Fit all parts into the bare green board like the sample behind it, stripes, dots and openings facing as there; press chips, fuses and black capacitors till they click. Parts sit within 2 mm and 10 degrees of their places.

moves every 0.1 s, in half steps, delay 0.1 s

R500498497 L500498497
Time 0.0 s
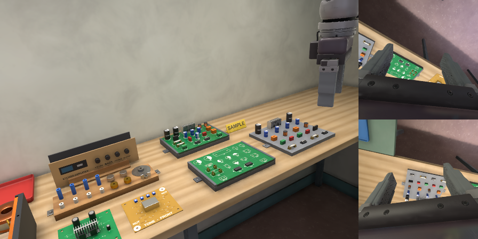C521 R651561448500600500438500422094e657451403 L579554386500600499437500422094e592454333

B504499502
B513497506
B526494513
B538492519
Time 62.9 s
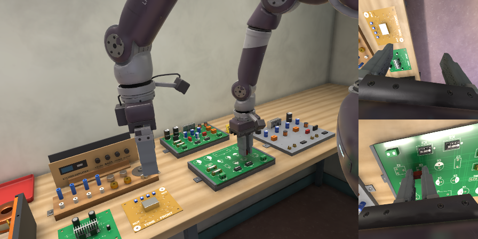C521 R543618444500600501412500453017e567497429 L477570366501600500514500401094e525469339

hold
hold
hold
R500502500
R500504500
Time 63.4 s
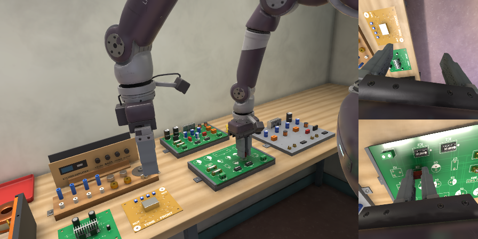C521 R543618444500600500412500453017e566497429 L477570366501600500514500401094e525469339

R501504501
R503504500
R501506499
R501508499
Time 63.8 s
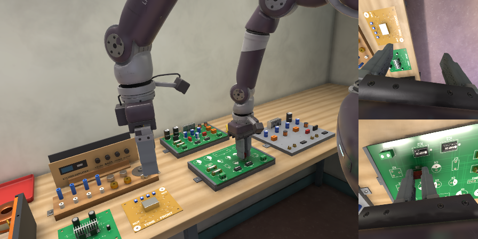C521 R543619444500600501412500453017e566498430 L477570366501600500514500401094e525469339

hold
R501510499
hold
hold
R501502499
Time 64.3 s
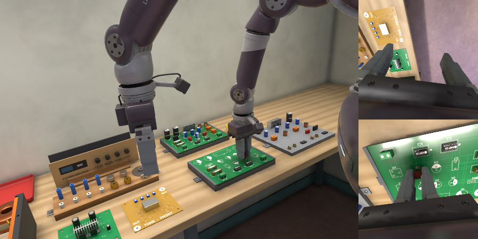C521 R543619444500600501412500453017e566498430 L477570366501600500514500401094e525470339

R501496499
hold
hold
hold
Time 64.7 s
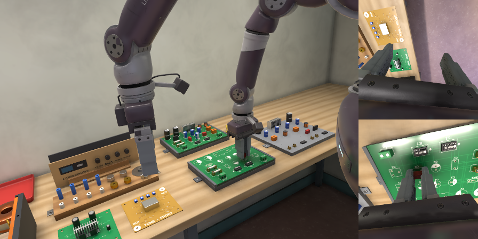C521 R543619444500600500412500453017e566498430 L477570367501600500514500401094e525469339

R503500497
R501506499
R501510499
hold
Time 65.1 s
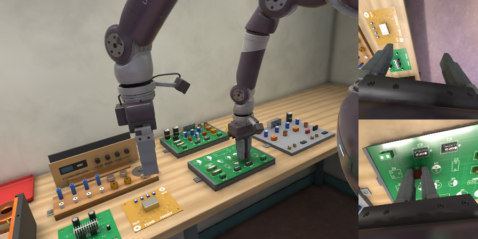C521 R543620444500600500412500453017e566498430 L477570366501600500514500401094e525469339

hold
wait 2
R500500500500500500510
R501500499500500500507
hold
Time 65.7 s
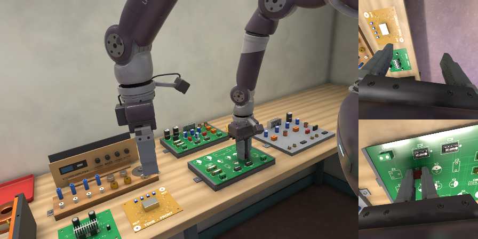C521 R543620444500600500412500453025e565499430 L477570366501600500514500401094e525469339

hold
R501488501
R501472501
R513460506
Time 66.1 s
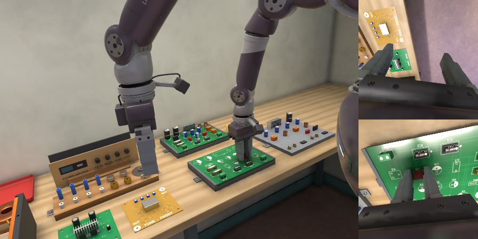C521 R543619444500600500412500453024e566497429 L477570366501600500514500401094e525469339

R530460514
R554470527
R575486539
R591496548500500500505
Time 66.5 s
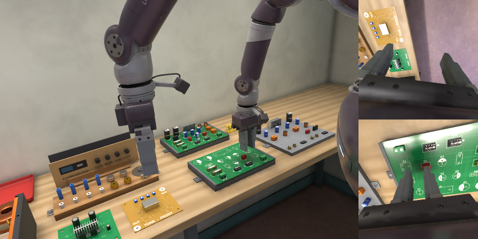C521 R548613447499600501412500453024e571492431 L477570366501600500514500401094e525469339

R597500554
R599500555
R599498555
R600498553
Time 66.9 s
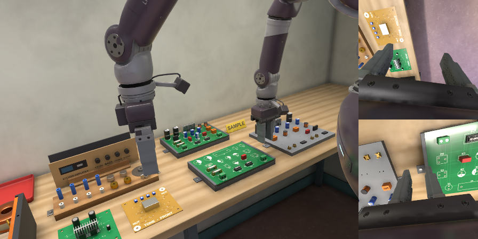C521 R570612460499600500412499453029e587489441 L477570367501600500514500401094e525469339

R600500553
R600500553
R599498555
R600498553
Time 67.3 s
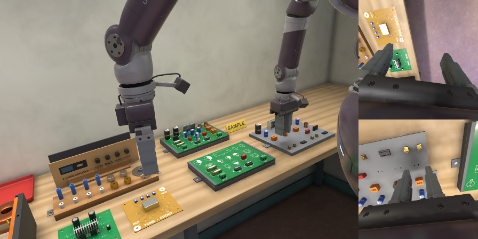C521 R590612471499600500412499453029e601490449 L477570367501600500514500401094e525469339

R600500553
R594502551
R584504547
R565518535
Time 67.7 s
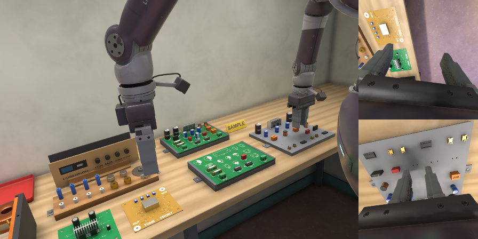C521 R610613482499600500412499453029e614492454 L477570367501600500514500401094e525470339

R541538521
R520546508500500497500
R507542501
R503528500
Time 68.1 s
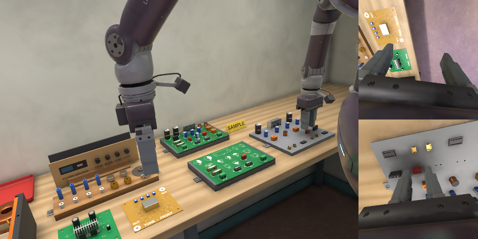C521 R617619486499600500412499453029e617498457 L477570367501600500514500401094e525470339

hold
hold
hold
hold
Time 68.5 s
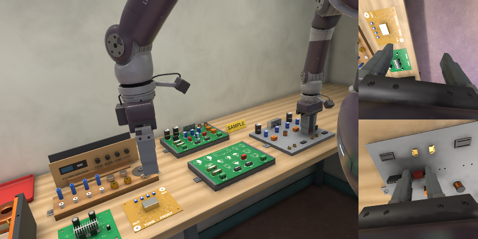C521 R618623486500600500412500453029e618501459 L477570367501600500514500401094e525470339

R500498497500500500471
hold
R501498499
hold
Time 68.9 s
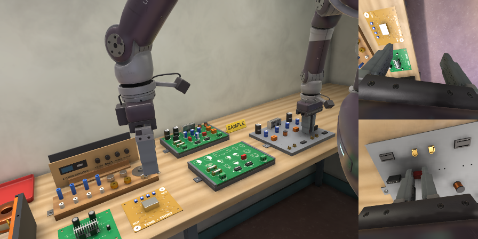C521 R618623486500600500412500453017e617501459 L477570367501600500514500401094e525470339

R501488499
R500470497
R487454491
R465450476500494500500
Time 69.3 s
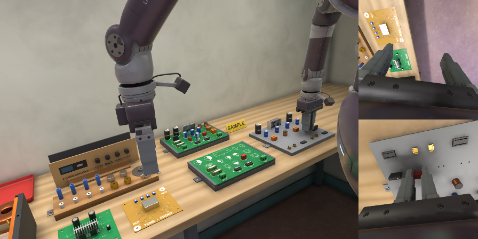C521 R617618485500600500412500453017e617497457 L477570367501600500514500401094e525470339

R437458462500482500500
R414470449500468500500
R401482442499454501500
R398492440499444501500
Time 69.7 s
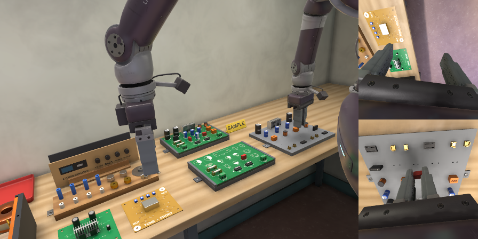C521 R600611476501600501423501436017e605490450 L477570367501600500514500401094e525470339

R397498438499438501500
R397500438499436501500e430500461 Le500498500
R395500440499436501500
R394498438499436504500
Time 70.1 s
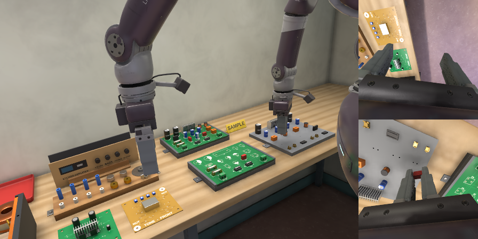C521 R579611465501600501458501409017e591489443 L477570367501600500514500401094e525469339

R394498438499434504500
R395500440499434501500
R395500440499436501500
R397500438499436501500
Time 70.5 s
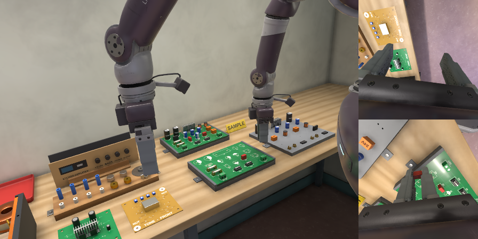C521 R560611454501600501498501400017e580489436 L477570366501600500514500401094e525469339

R395500440497438503500
R395502440499444501500
R403508444499458501500
R413516450499472501500
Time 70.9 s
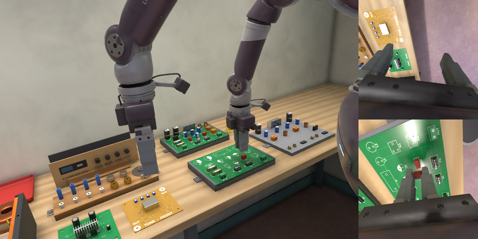C521 R536612441501600501541500409017e565493425 L477570366501600500514500401094e525469339

R435524462497486503500
R464528478
R487524491500498503500
hold
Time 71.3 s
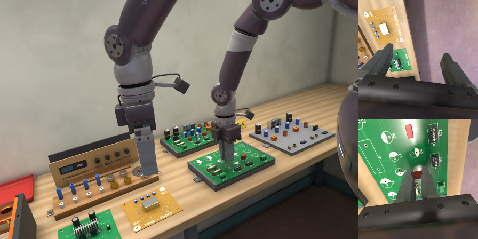C521 R527617435500600500546500411017e559499422 L477570366501600500514500401094e525469339

hold
hold
hold
R500504500
R501508501
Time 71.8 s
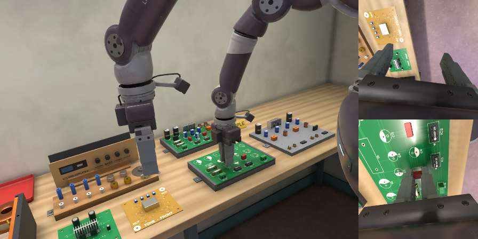C521 R526618435499600500547500412017e558500422 L477570366501600500514500401094e525469339

R503508500
R503504500
R501506499
R501508499
